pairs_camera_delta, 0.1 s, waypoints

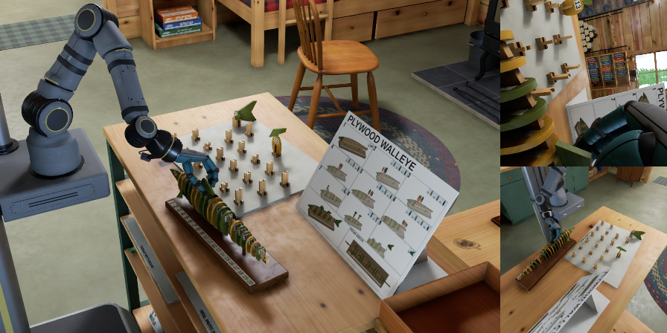R -111 48 1669, 38 92 13, 81 -40 43, 15, tips 13 25 104, 18 53 105, 4 53 105. Base. Camera 1059, 0 -85 -53

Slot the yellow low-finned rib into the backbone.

position x=+0 y=-17 z=-11 grip=+7 thumb thumb_x=+0 thumb_y=-4 thumb_z=+0 index index_x=+0 index_y=+5 index_z=+0 middle middle_x=+0 middle_y=+4 middle_z=+0 | base forward=+0 left=-1 turn_left=+0.0
